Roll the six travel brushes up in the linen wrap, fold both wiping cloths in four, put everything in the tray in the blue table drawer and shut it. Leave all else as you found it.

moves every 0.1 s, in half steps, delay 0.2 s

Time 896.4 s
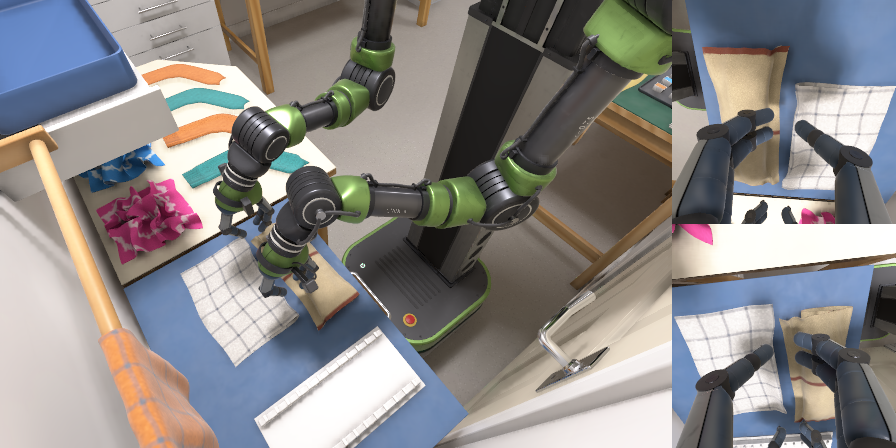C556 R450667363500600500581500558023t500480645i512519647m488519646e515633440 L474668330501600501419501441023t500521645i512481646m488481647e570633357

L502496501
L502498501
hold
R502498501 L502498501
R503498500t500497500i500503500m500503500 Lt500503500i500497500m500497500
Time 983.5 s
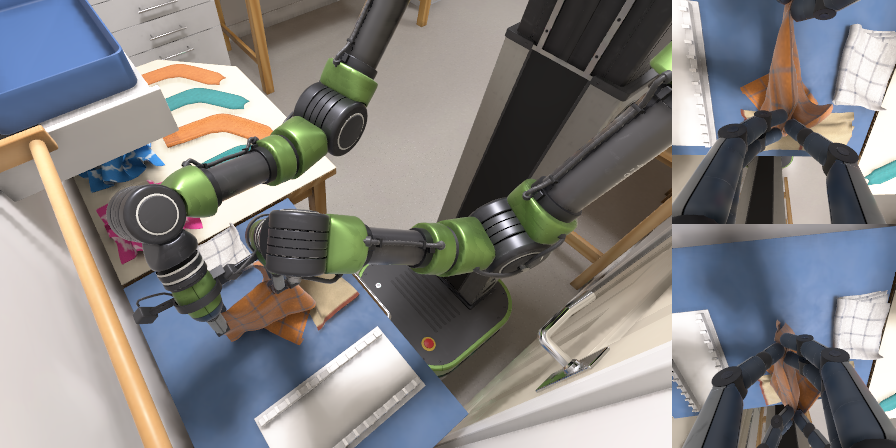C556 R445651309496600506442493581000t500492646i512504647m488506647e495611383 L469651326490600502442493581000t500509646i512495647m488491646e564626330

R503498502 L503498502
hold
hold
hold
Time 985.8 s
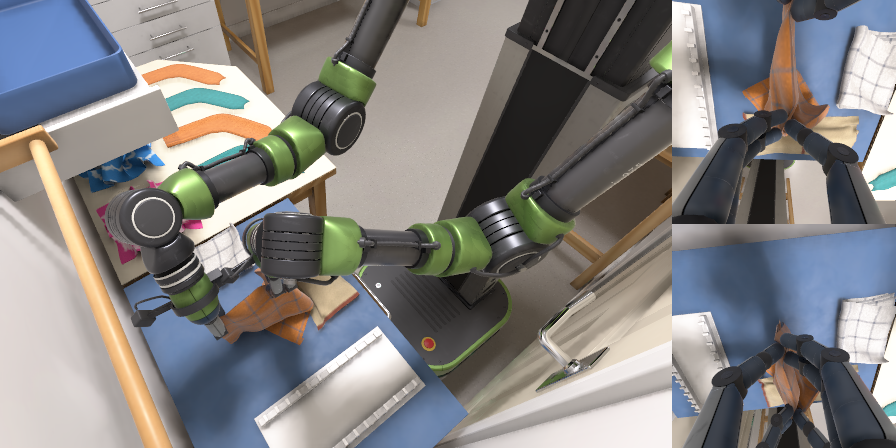C556 R444653307498600503442496581000t500492646i512504647m488506647e494610383 L468653325492600499442496581000t500509646i512495647m488491646e562626330

R496518495496500499500 L495518494
R498518496 L496518495497500500500
R500520497 L498520496
R500520497 L500520497
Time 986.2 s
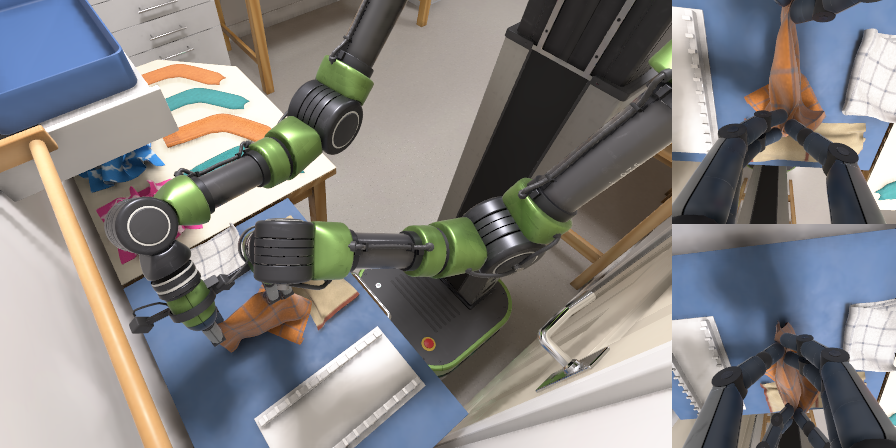C556 R443656306500600501442499581000t500492646i512504647m488506647e492609382 L466656323494600497442499582000t500509646i512495647m488491646e561625330

R500520497 L500522497
R500520497 L500522497
R500520497 L500522497
R501520498 L500520497
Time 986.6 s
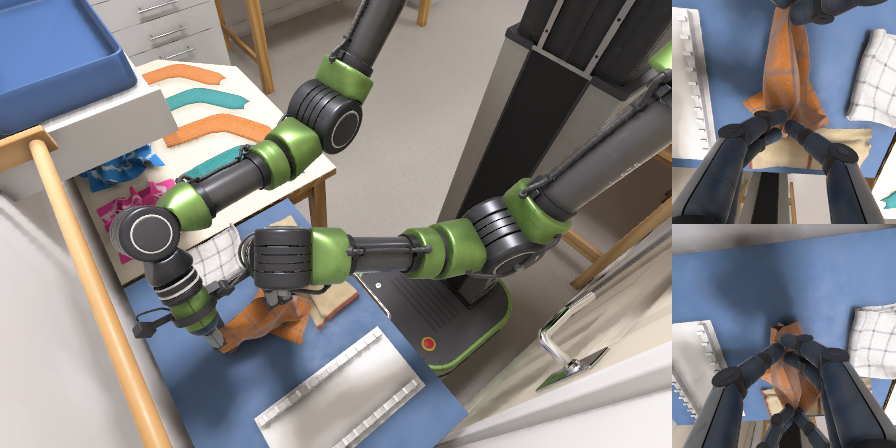C556 R443660305500600500442500581000t500492646i512504647m488506647e492609382 L466660322494600496442500582000t500509646i512495647m488491646e561625330

R501520498 L500520497500500500500
R501518498 L500518497
R501514498 L500514497
R501510498 L500510500
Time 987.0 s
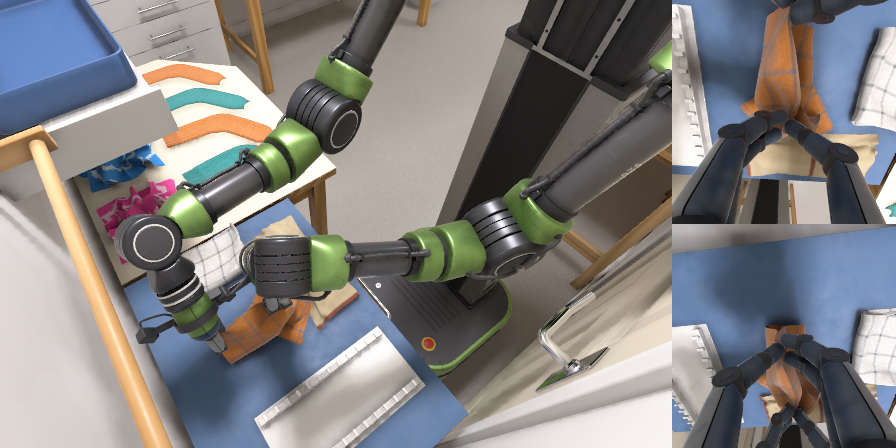C556 R442664304500600500442500581000t500492646i512504647m488506647e492608382 L465664321494600496442500582000t500509646i512495647m488491646e561625330

L500504500
hold
hold
hold
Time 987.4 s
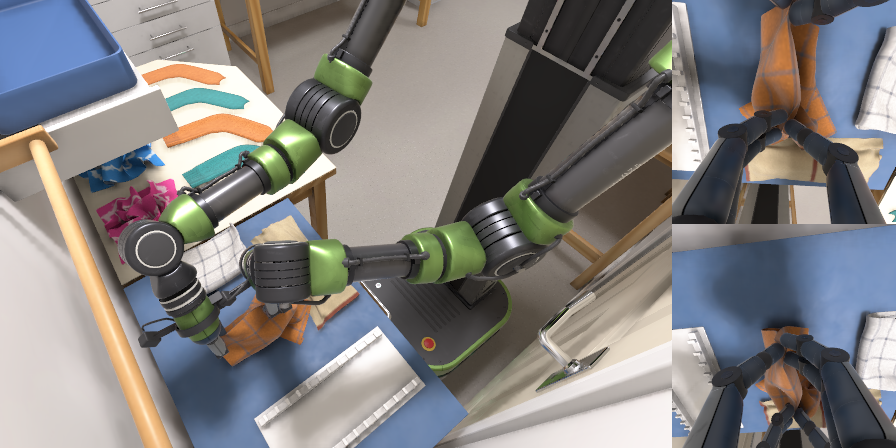C556 R442667304500600500442500581000t500492646i512504647m488506647e492608381 L465667321494600496442500582000t500509646i512495647m488491646e561625329

R502506501 L502506501
R500512500 L501512498
R500518497 L501518498
R500518497 L500518497
R500518497 L500518497
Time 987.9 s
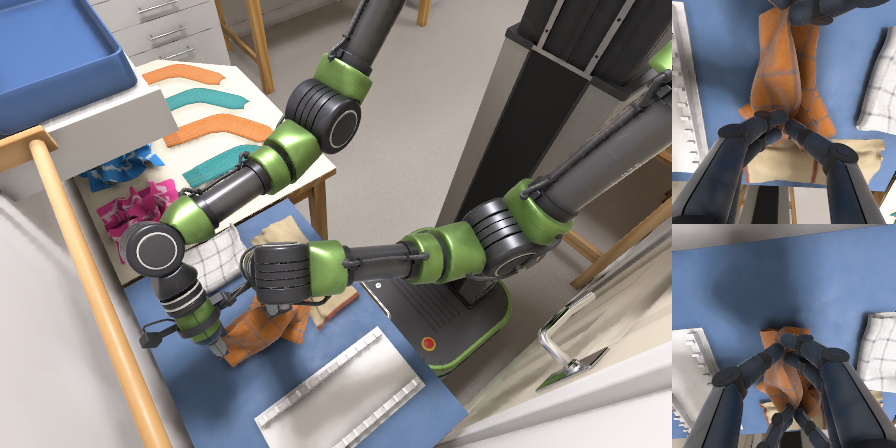C556 R442668304500600500442500581000t500492646i512504647m488506647e491607381 L465668321494600496442500582000t500509646i512495647m488491646e561625329

R501516498 L500518497
R501510498 L501512498
hold
hold
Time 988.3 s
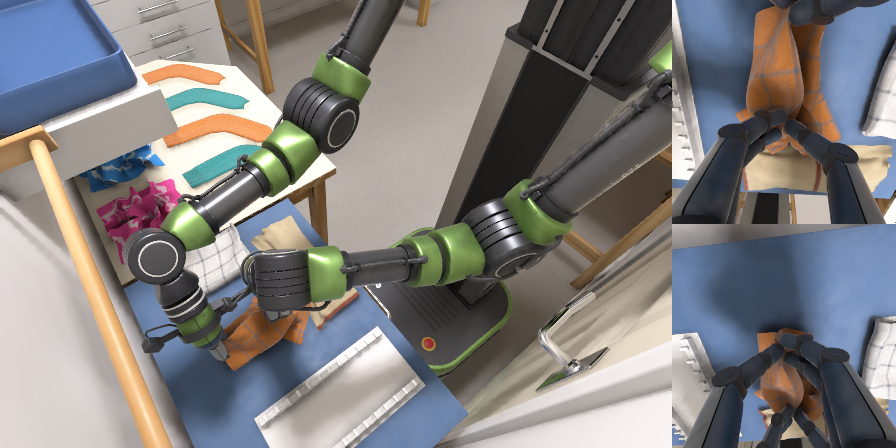C556 R442672303500600500442500581000t500492646i512504647m488506647e491606380 L464672320494600496442500582000t500509646i512495647m488491646e561625329

hold
Rt500511495i500492496m500493496 Lt500490495i500508496m500506497
Rt500501497i500502498m500502498 Lt500499498i500498498m500499499
Rt500490499i500513499m500512499 Lt500509499i500487499m500491500
Rt500486500i500516500m500515500 Lt500513501i500484500m500488501
Rt500486501i500515501m500514501 Lt500513501m500489501
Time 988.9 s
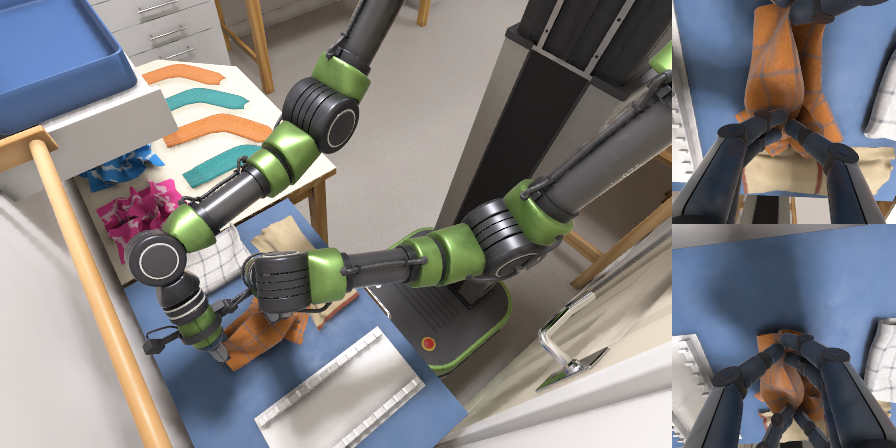C556 R442672303500600500442500581000t500492646i512505647m488506646e491606380 L464672320494600496442500582000t500509645i512495647m488491646e561625329

Rt500493501i500508501m500508501 Lt500507501
Ri500503500m500503500
hold
hold
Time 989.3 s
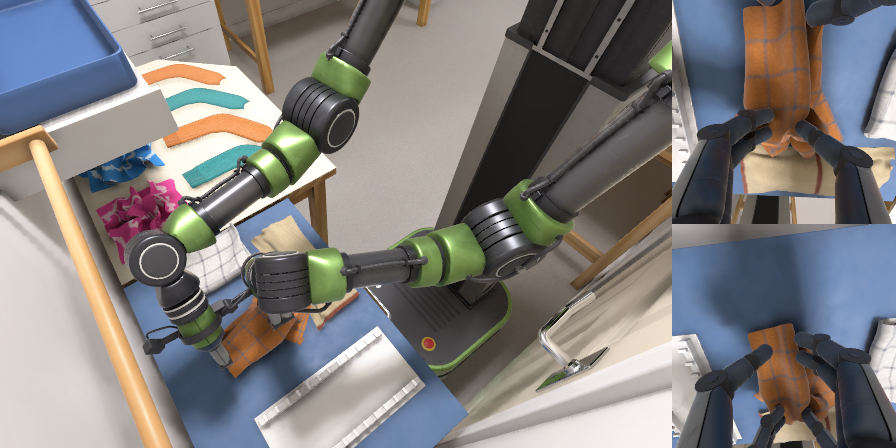C556 R442672303500600500442500581026t500478646i512521647m488521646e491606380 L464672320494600496442500582025t500522645i512480647m488479647e561625329

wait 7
R499490504t500503499i500499500m500499500 L504492498t500497499i500502499m500502499
R497482508t500506498i500496499m500497499 L506482495t500493498i500505499m500505499
R494468515t500502499i500499499m500499500 L511468491t500489497i500508498m500508498
R491460523t500505499i500496499m500497500 L515460489t500490497i500508498m500507498
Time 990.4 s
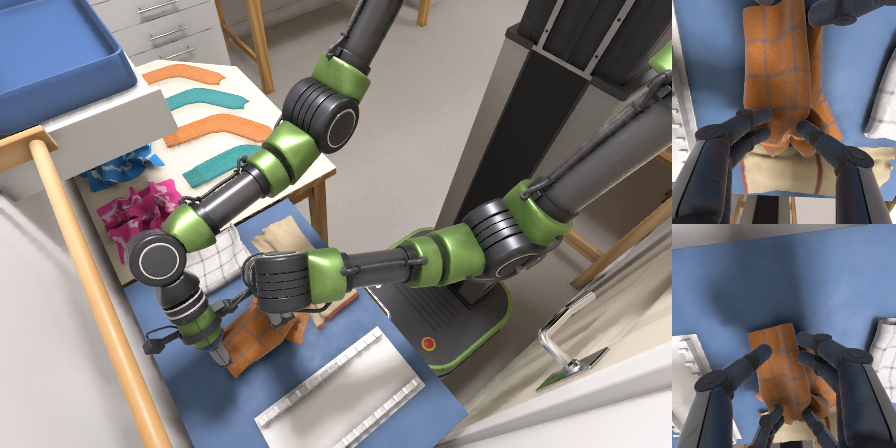C556 R442672303500600500442500581026t500478646i512521647m488521646e491606380 L464672320494600496442500582026t500522646i512479647m488479646e562625329

R495462538502500501500t500498501i500500501m500500501 L519464484500500497500t500504502i500498501m500498501
R502474550504500501500 L521476481498500496500
R510490559506500502500 L522490479497500493500
R512498562507500505500 L524502480497500493500
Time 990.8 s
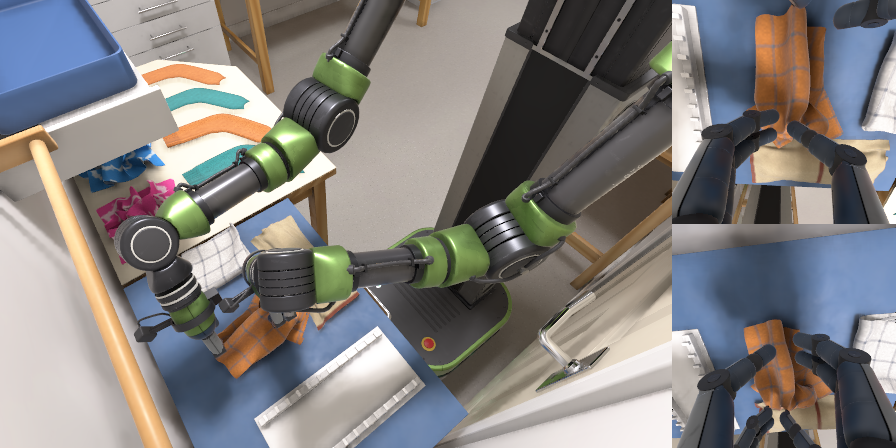C556 R440666307499600500442500581019t500483645i512518646m488519646e491609383 L467666318494600496442500582010t500513643i512486645m488485645e562626329

R515504562508500506500 L523506482497500493500t500501500
R515506562508500506500 L523510482497500493500
R515508562508500503500 L523510482496500492500
R517508563508500503500 L523512482496500492500
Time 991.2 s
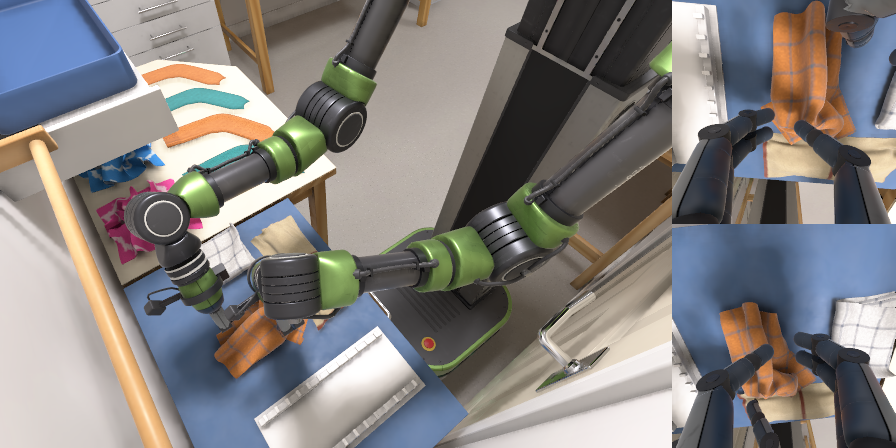C556 R442665317497600504442495581023t500480645i512519647m488520647e495615390 L471666314498600495442503582022t500520646i512481647m488481646e563626328

R518510561507500505500 L522512483497500493500
R521510561508500506500 L520512485497500493500
R523514558508500506500 L519514484496500492500
R528516554508500506500 L518516485493500493500
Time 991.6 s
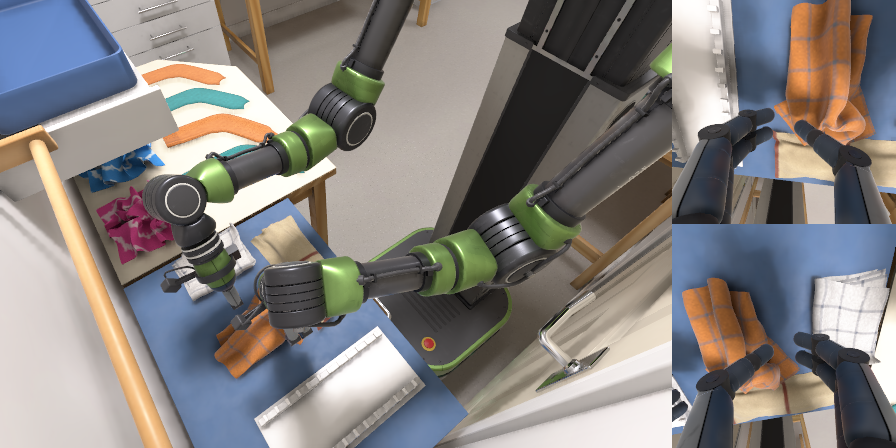C556 R444667330494599508442490581023t500480645i512519647m488520647e502622398 L475668310503600493443508581022t500520646i512481647m488481646e564626327

R534522549508500506500 L512520489491500491500
R538526544508500506500 L511522495490500493500
R541528539509500504500 L507522497489500492500
R539526535509500504500 L507520497490500493500
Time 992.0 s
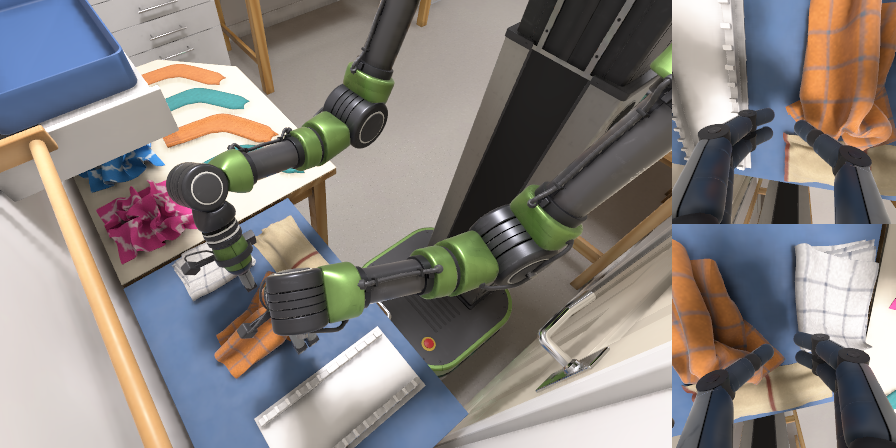C556 R448670339490599512443484580023t500480645i512519647m488520647e507626403 L477671308508599490443513581022t500520646i512481647m488481646e564626327

R533520526 L504516498492500494500
R523514519505500503500 L504512498
L503506500497500498500
R507504505
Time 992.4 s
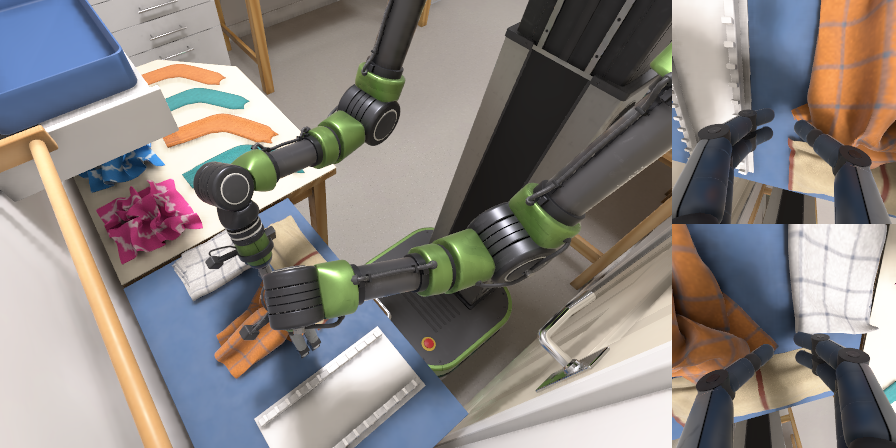C556 R455675345488598518443479579023t500480645i512519647m488520647e514629408 L478675307512598484444520580022t500520646i512481647m488481646e564626328

hold
hold
R502498501
hold
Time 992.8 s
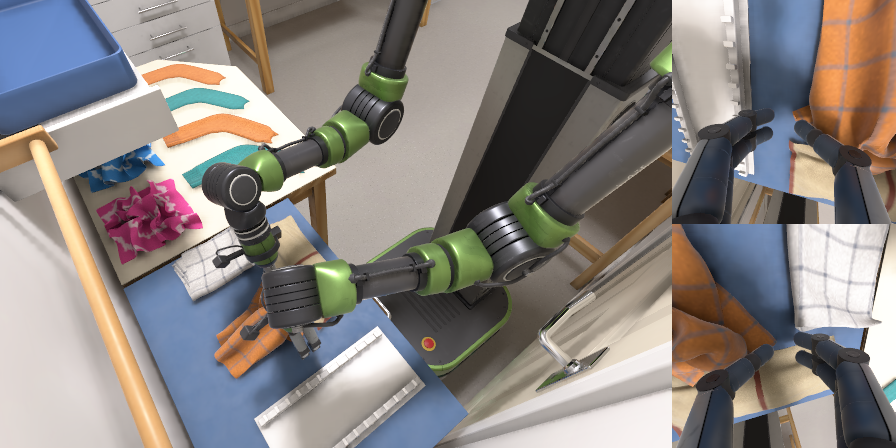C556 R456676347487597519443477579023t500480645i512519647m488520647e516630409 L479676307513598482444522580022t500520646i512481647m488481646e563626328

R502500501 L502502501
R503504500 L502504501
R503510500 L502510501
R503514500 L503514500
R502518501 L503516500
R502518501 L503518500
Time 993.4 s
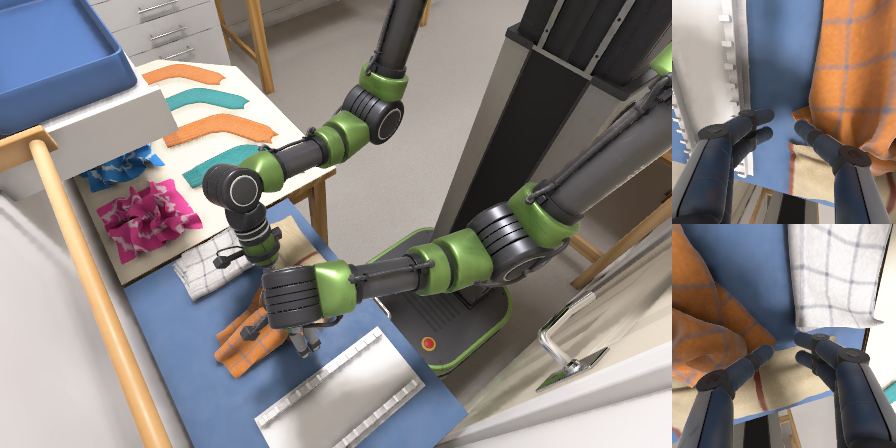C556 R456677346487597519443477579023t500480645i512519647m488520647e516630409 L478677307513598482444522580022t500520646i512481647m488481646e564626328

R502518501 L503518500
R503518500 L503516500
R503514500 L503512500
R503510500 L503510500
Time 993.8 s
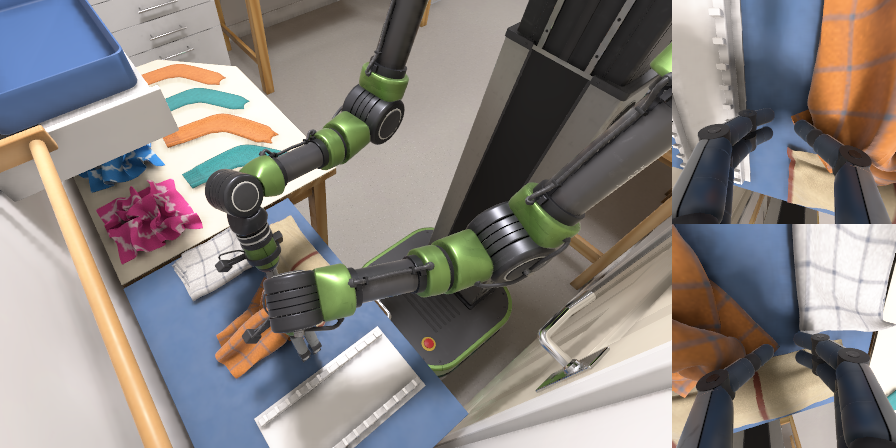C556 R457680346487597519443477579023t500480645i512519647m488520647e516630410 L479680307513598482444522580022t500520646i512481647m488481646e564626328

hold
Lt500501500
hold
Rt500498501 Lt500502501
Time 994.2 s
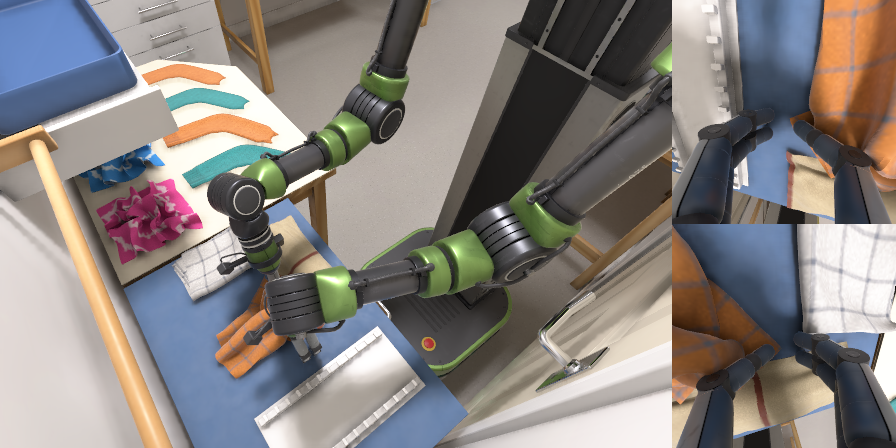C556 R457682346487597518443477579022t500481645i512519647m488520647e516630410 L479682306513598482444522580021t500519645i512481647m488481646e564626328

Lt500503501
Rt500497501 Lt500498501i500504500m500504500
R499502502 L504504498t500499500i500502499m500502499
L505504496498500499500t500496499i500505499m500505499
R499504502t500496502 L506504492497498498500t500501500i500501500m500501500
R499504502 L508502489t500497499i500503499m500503499
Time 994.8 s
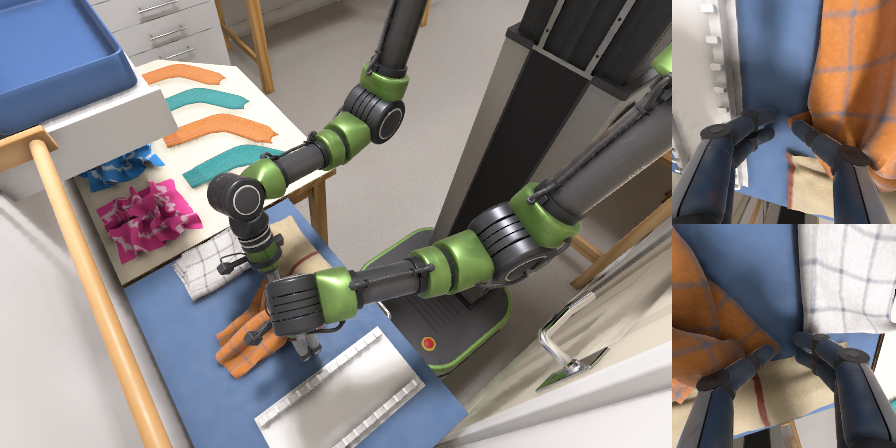C556 R457682346487597518443478579022t500481645i512519647m488520647e516630410 L479682306513598482444522580016t500517645i512484646m488483646e564626328

R498504503 L508500486497500498500t500501502i500501501m500501501
R498504503 L508502486497500498500t500500501i500502500m500501500
R496504502t500496501 L506500485495500497500t500496499i500505499m500504499
R496504502 L509502484495500497500t500501501i500499500m500500501
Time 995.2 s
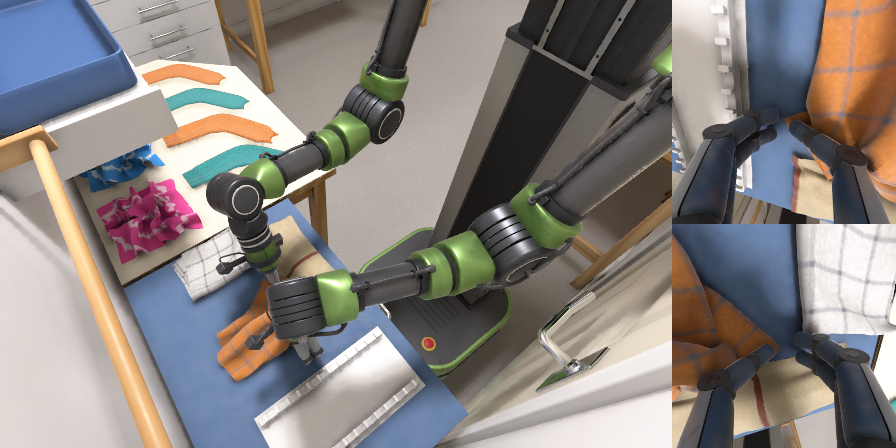C556 R456682346487597518443478579022t500480646i512519647m488520647e516630410 L480682304514597481444524579012t500514644i512486646m488485646e564626327

R496504502t500496501 L509502484t500503502m500499501
R498504503 L509500484497500498500i500497501
R498504503 L508502486497500498500t500504502
L508504486497500498500t500504502
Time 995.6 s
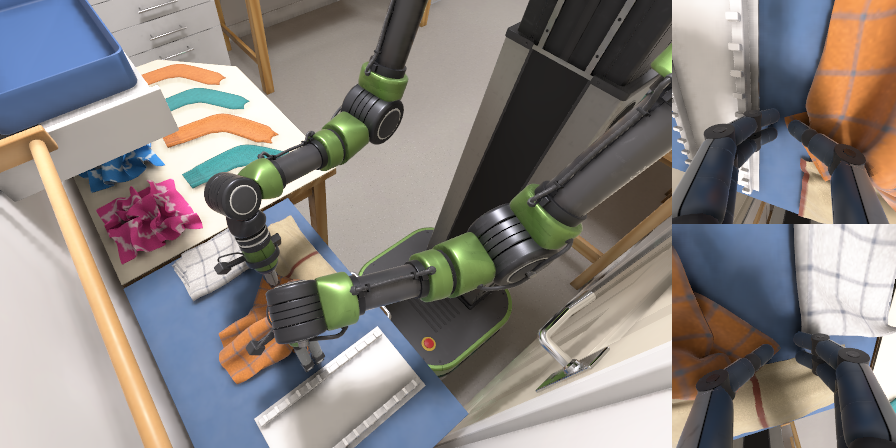C556 R456682346487597518443478579023t500480645i512519647m488520647e515630409 L481682301515597479444526579011t500514645i512486646m488486647e564626327

R498506503 L506504487497500498500
L507504490
Lt500504502
R499504502 Lt500504501
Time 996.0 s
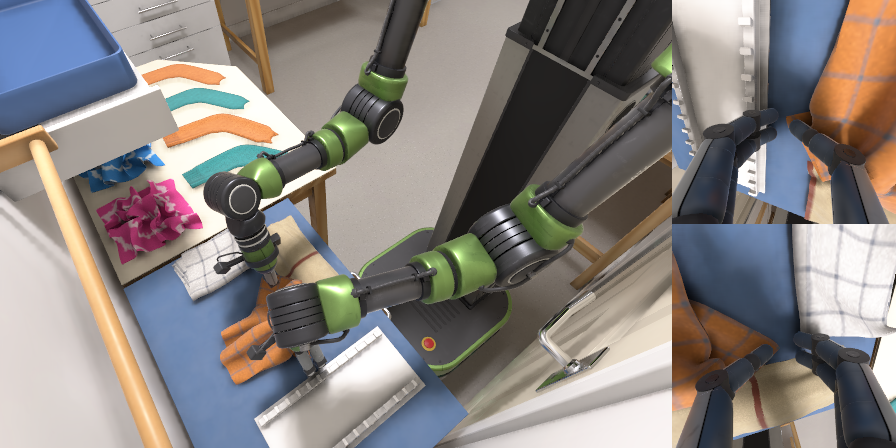C556 R455682346487597518443478579023t500479646i512519647m488520647e515630409 L482682299516596477444528578013t500515645i512485647m488485647e564626326

Lt500504501
L503506500t500504501
hold
L503504500
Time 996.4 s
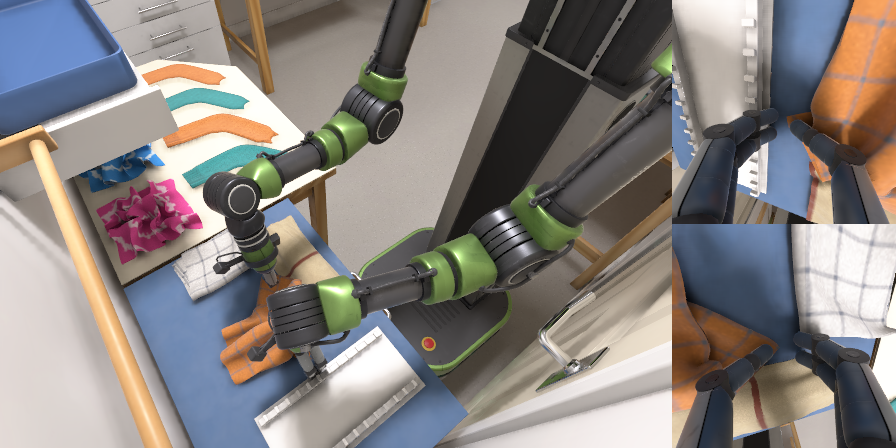C556 R455682346487597518443478579023t500479646i512519647m488520647e515630409 L482682299516596477444528578013t500515645i512485647m488485647e564626326

R500496503 L503496500
R500486503t500498501 L503486500
R500478503 L503478500
R502472501t500501500 L502472501
R503480502t500502499 Lt500498499
Lt500497499
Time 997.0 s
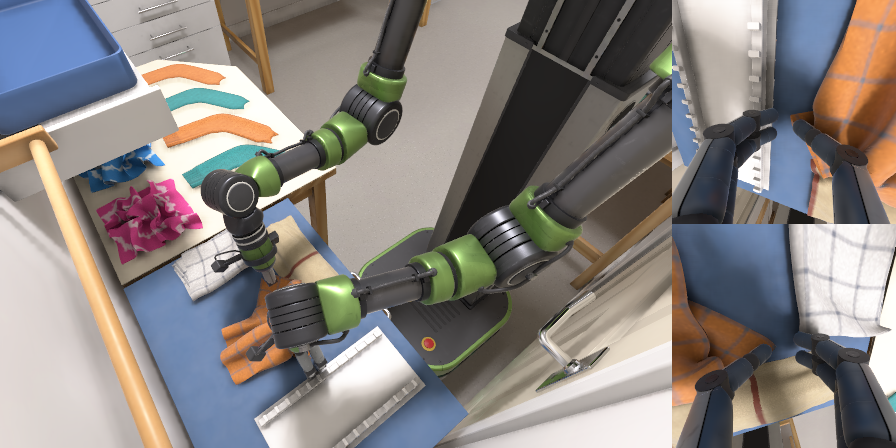C556 R455680347487597519443477579025t500477646i512519647m488520647e515630409 L482679298517596477444529578017t500519646i512485647m488485647e564626326

L502496501
Rt500501500
hold
R503498500 Lt500496500i500504500m500505500
R504498498498500499500 L502498501502500501500t500495500i500505500
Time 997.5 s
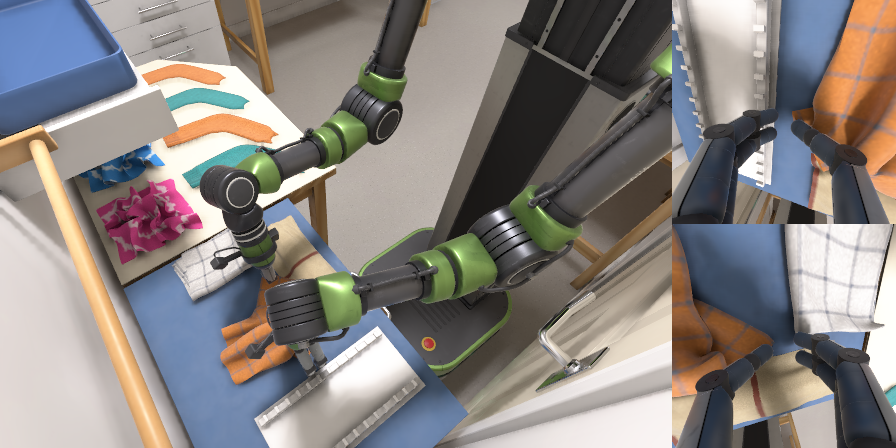C556 R455678347487597519443477579023t500479646i512519647m488520647e515630409 L482677298517596477445529578014t500516646i512485647m488485647e564626326

R505496496497500498500 L502498504505500503500t500495500i500505500m500506500
R506496495495500497500 L501498506511500508500t500495500i500505500m500506500
R509496491493500495500 L501498506516500512500t500495500i500505500m500506500
R511496488492500494500 L501498506518500513500t500495500i500506500
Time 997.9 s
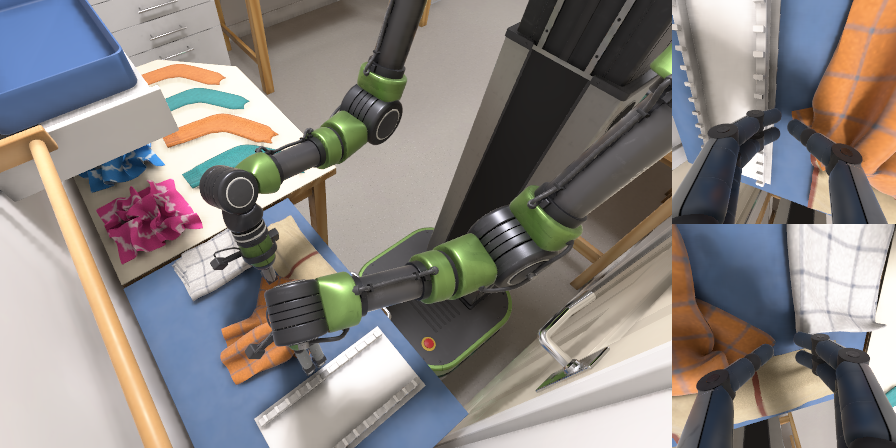C556 R455678346488598518443478579023t500480646i512519647m488520647e515630409 L482677299516596478444527578006t500512646i512489647m488490647e564626326

R512496486490500493500 L503498507520500514500t500497499i500503499m500503499
R512498486490500493500 L501498508521500515500t500494497i500505498m500505498
R512500486489500492500 L501500508521500515500t500491496i500507497m500508497
R512502486489500492500 L501506506521500515500m500507497
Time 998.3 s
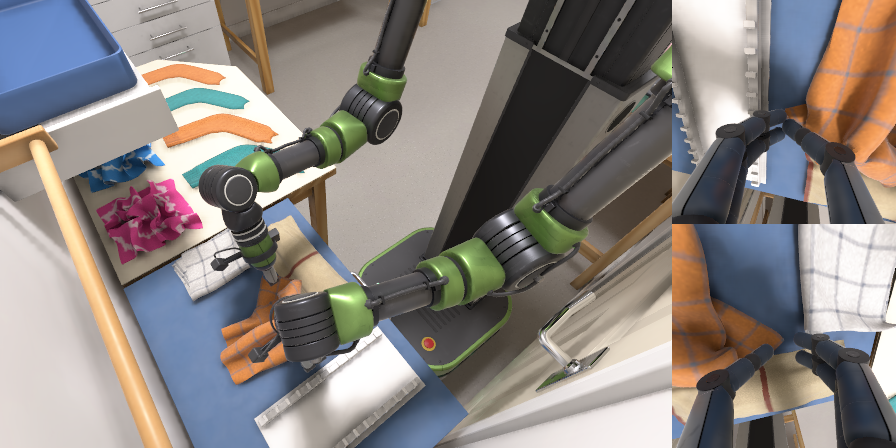C556 R457677344491599513443484580023t500480646i512519647m488520647e515630409 L482677300509599488443515581000t500507646i512495647m488495647e567627325

R510506485487500494500 L502510504521500515500t500498500i500501500m500502500
R510508485487500494500 L500514503520500514500
R511510488489500492500 L500516503520500514500t500499500
R509512491490500493500 L499518504515500510500m500501499
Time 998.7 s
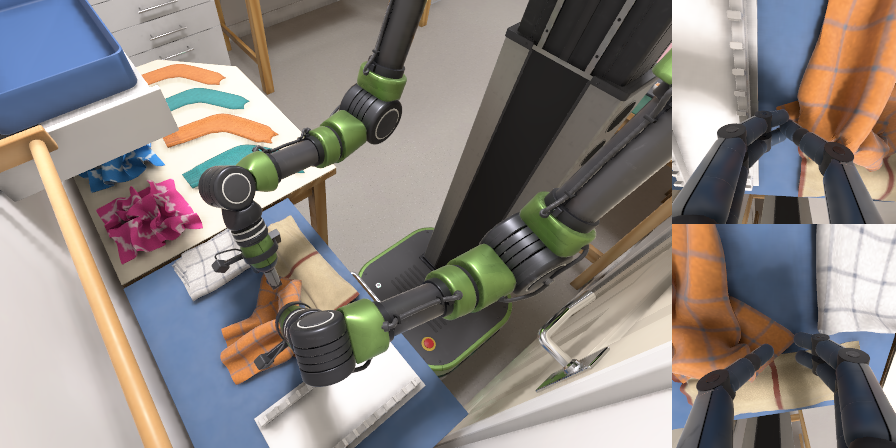C556 R459678341496600506442492581023t500480646i512519647m488520647e515630410 L481678301499600502442498582000t500504645i512496646m488497646e570628324

R506512495 L499518504
R504512498 L499516504503500502500
L499510504t500496498i500503498m500504498
R502504501 Lt500493497i500506498m500507498
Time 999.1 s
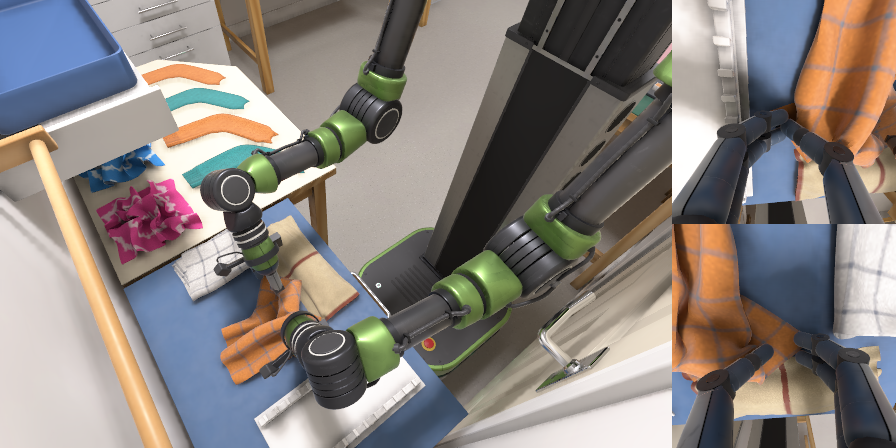C556 R460680339500600501442499581023t500480646i512519647m488520647e515630410 L481681302493599511443487581000t500505645i512496646m488496647e571628323

Lt500492496i500506497m500508497
Lm500507497
hold
L502500501
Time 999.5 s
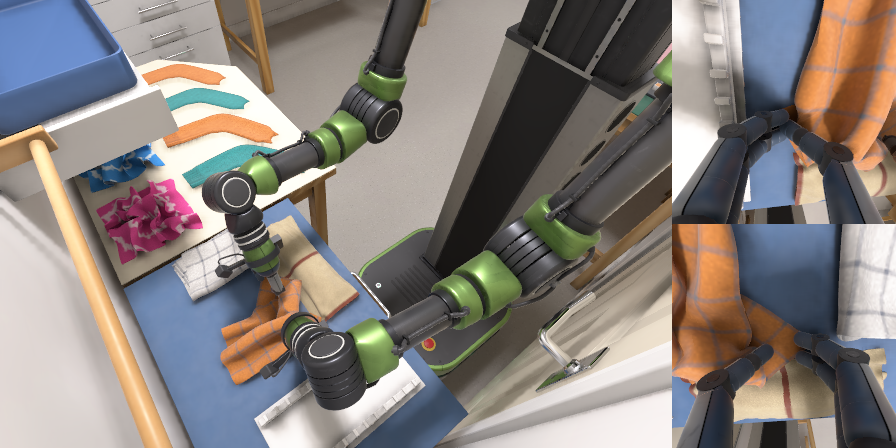C556 R460681339500600500442500581023t500480646i512519647m488520647e515630410 L481683302493599512443486581000t500504645i512497646m488498646e571628323

Li500505498
L500500503t500499498i500500499m500500498
L499500504t500509500i500490500m500490500
L497498508t500516501i500485501m500486500
L496498509t500516501i500484501m500484501
L496498509t500510501i500485501m500486501
L496500509i500488501m500489501
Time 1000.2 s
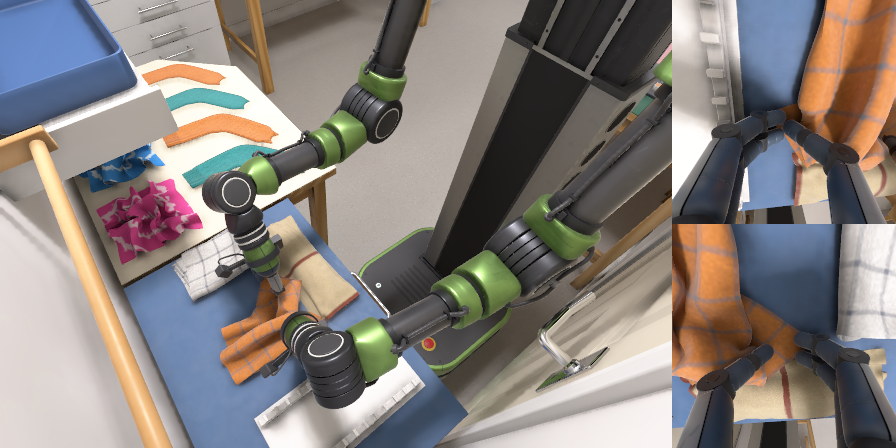C556 R460681339500600500442500581023t500480646i512519647m488520647e515630410 L480683303493599512443486581003t500511644i512491645m488492645e571628323

L496500509i500490502m500491502
L496500509
Lt500498500i500499501m500499501
L499502504t500495498i500504499m500505499
